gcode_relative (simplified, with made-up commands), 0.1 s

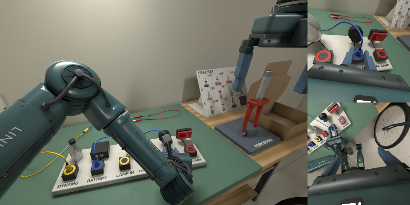R 396 -198 372, 1 0 -100, 0 -100 0, 110. L 496 -16 69, 90 4 -44, 4 -100 0, 31. Base. Head 6 27. Camera 121 9 461, 89 9 -45, 10 -100 0

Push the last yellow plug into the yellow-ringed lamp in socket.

T2 G91 G1 X-2.5 Y0.2 Z1.1
